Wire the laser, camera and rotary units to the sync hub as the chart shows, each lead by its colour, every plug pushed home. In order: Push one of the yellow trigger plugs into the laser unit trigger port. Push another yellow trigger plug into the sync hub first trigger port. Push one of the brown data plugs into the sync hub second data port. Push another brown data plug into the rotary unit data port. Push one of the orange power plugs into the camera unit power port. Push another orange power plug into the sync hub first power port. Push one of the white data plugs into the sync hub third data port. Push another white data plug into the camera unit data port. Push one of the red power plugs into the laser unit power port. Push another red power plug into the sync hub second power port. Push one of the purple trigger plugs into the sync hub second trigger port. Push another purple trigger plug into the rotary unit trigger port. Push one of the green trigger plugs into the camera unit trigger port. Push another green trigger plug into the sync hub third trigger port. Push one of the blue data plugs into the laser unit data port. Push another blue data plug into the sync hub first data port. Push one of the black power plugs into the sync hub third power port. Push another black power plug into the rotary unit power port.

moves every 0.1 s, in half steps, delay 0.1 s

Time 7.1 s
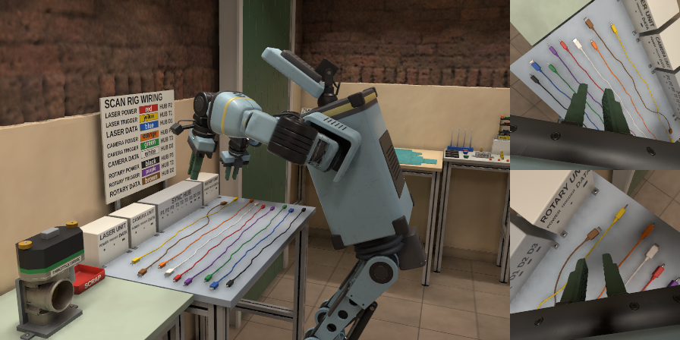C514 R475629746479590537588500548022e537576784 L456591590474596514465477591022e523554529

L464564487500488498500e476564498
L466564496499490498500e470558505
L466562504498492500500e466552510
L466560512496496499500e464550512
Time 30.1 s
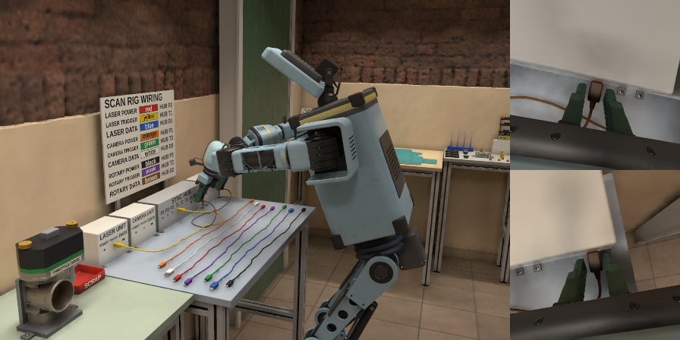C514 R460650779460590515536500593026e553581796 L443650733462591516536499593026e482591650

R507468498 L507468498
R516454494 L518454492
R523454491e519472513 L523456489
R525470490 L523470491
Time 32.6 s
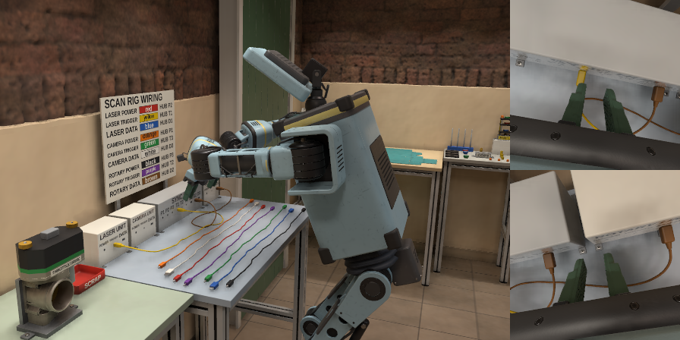C514 R454639750460590516537500593026e546576771 L436640704462591516536498593026e465586618

R505504503500514500500 L499504487500486500500
R513506505500524500500 L495506462500474500500
R522506510500534500500 L494506441500466500500
R531506516500538500500 L495506422500462500500
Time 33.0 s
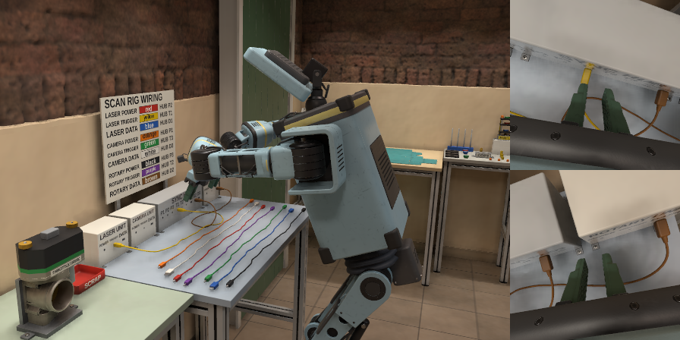C514 R455640751462590520546500589022e546576771 L436640700461591512527498596022e464586617

R535506517500538500500 L494504410500460500500
R537506518500538500500 L493502405498462500500
R537504518500538500500 L495500404498462500500
R537502516500538500500 L497500404500462500500
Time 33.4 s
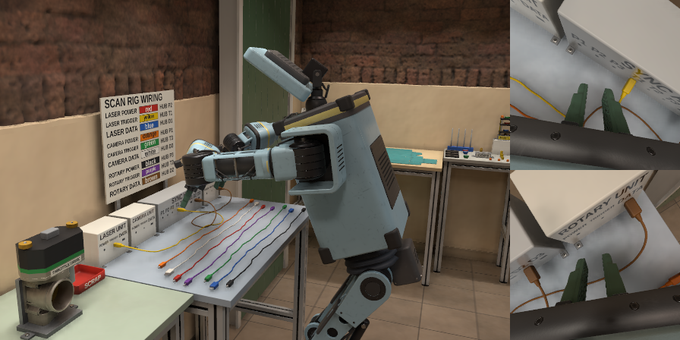C514 R462641755469590529569500573022e548577772 L435641682459591501499499600022e459587605

R537500516500536498500 L497502404500462500500
R537500516500536498500 L495502404499460498500
R537500518500538500500 L495500406499460498500
R539500518500538500500 L495500406498462500500
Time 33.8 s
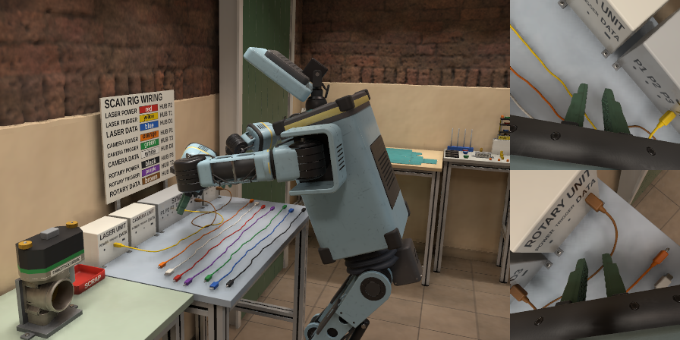C514 R470641758478590537586500551022e550577773 L434641661460591489470499595022e456588590

R539500516500538500500 L497500404498462500500e493492436
R538500514500538500500e507496504 L497500404498460500500e495474439
R538500514500538498500e508494502 L497500406498460500500e497468437
R537500516500538500500 L497500406500462500500e502478435
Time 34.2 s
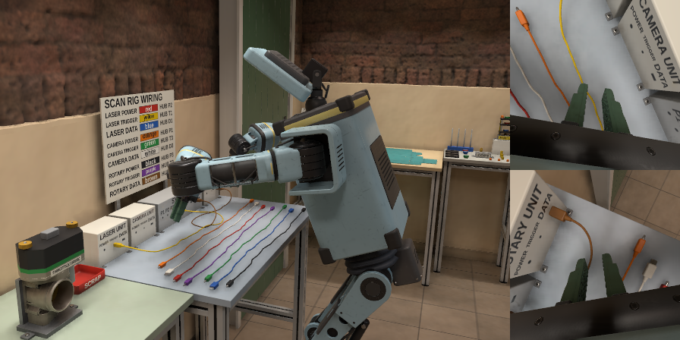C514 R479641762489590541597501524022e553577774 L433641641465591477444499583022e455586577

R538502514500538500500 L497500406500462500500e504476435
R540500514500538498500 L499502407498462500500e506480436
R538500514500536498500 L498504409498462500500
R538510514500536500500 L498514409499462498500
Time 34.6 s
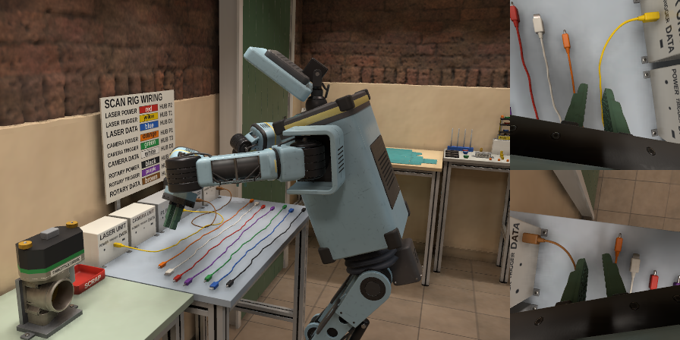C514 R487641765501590543600501496022e555577774 L433641621473591468423499564022e456581562

R536516513500536500500 L497516413500462500500
R531522510500532500500 L502522428500468500500
R521520507500524500500 L502522451500476500500
R511514505500514500500 L500514477498486500500
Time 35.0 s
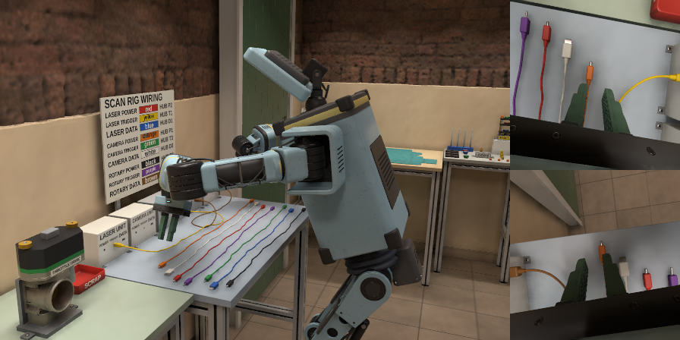C514 R494644767512591541596501470022e557579775 L433645603483591462409500541022e459583549

hold
hold
L500500500
hold
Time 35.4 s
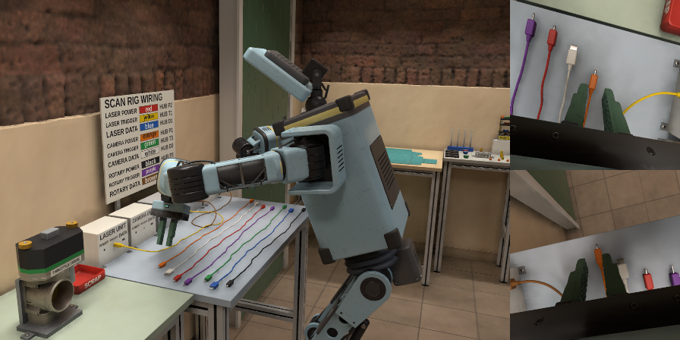C514 R496646768514591540593501465022e558580775 L433647600486591461406500535022e460584548

R500506500 L499508498
R502516500 L499518496
R505532503 L499532489
R507544504 L498544485502500500500
R507550506 L495550486
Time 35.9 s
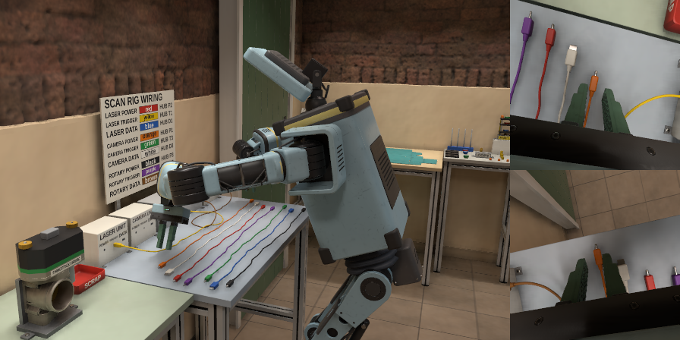C514 R496650768514591540594501465022e558582775 L432650599486591460406500535022e460585547

R503546505 L497546489
R501534502e493506496 L498536493
R501522502500500500500 L499522496
R500510502 L499510498
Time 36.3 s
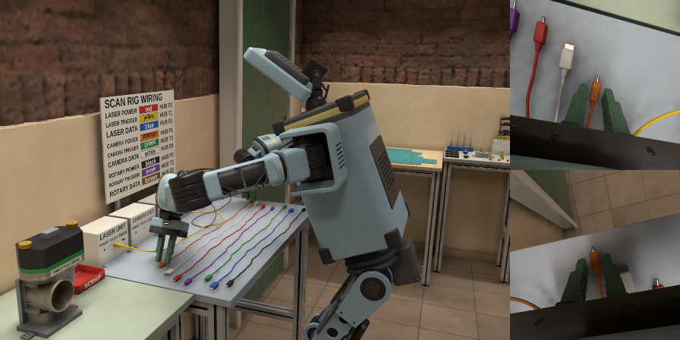C514 R497659769515591540594500465022e557585774 L432660596486591461406500535022e461589546

L500504500
hold
R500500500500500500478 L500500500500498500478
L500500500
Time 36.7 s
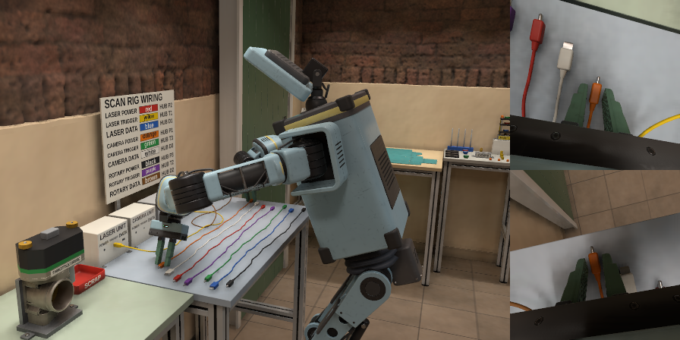C514 R497661770515591540593501465022e557585774 L432661596485591461406500535022e461590547

L500500500500500500500
hold
hold
hold
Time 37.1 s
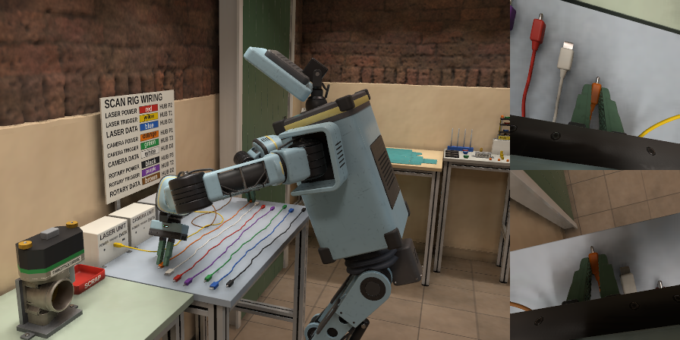C514 R497661770515591540593501464012e557585774 L432661596486591461406500535012e461590547

R497482495500494500500 L500484502500506500500
R490464489500488500500 L497466505500514500500
R478450474500478500500 L491450510500524500500
R464444456498468500500 L488442515500530500500
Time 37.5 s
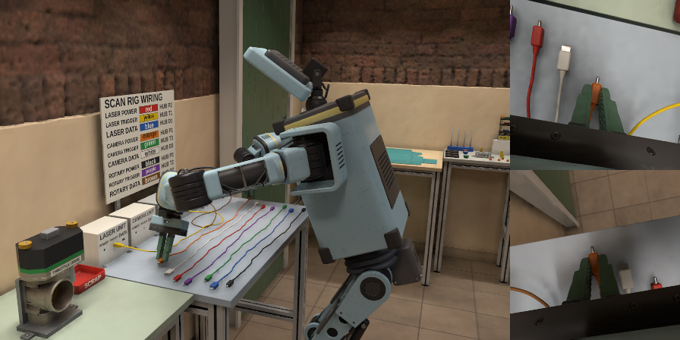C514 R496656768512591541596501470012e557583775 L431656597483591462409500541012e461588546

R451442440500464500500 L484440523500534500500
R443446430500466500500 L482446529500536500500
R440460421500466500500 L480458532500536500500
R435472415500464500500 L480468532500536500500
